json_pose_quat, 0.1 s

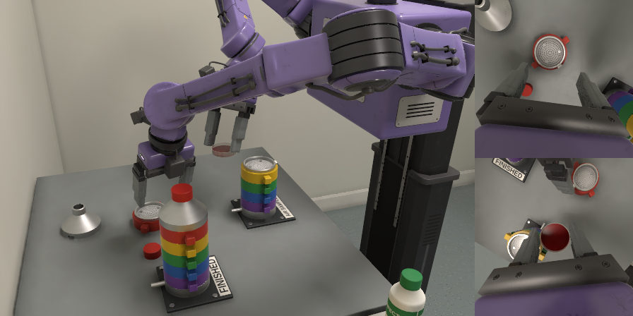R 416 29 958, 30 25 -92, 66 -75 1, 53. L 555 70 889, 9 -29 -95, -96 -29 0, 88. Base. Camera 654 843 1331, -28 -86 -43, -95 31 0
{"right": {"position": [0.416, 0.029, 0.958], "rotation": [0.068, -0.916, -0.347, -0.188], "gripper": 0.053}, "left": {"position": [0.555, 0.070, 0.889], "rotation": [0.090, 0.793, -0.589, 0.124], "gripper": 0.088}, "base": [0.000, 0.000, 0.000]}

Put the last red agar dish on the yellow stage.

{"right": {"position": [0.371, 0.062, 0.957], "rotation": [0.077, -0.899, -0.389, -0.185], "gripper": 0.051}, "left": {"position": [0.569, 0.056, 0.873], "rotation": [0.098, 0.742, -0.653, 0.115]}}
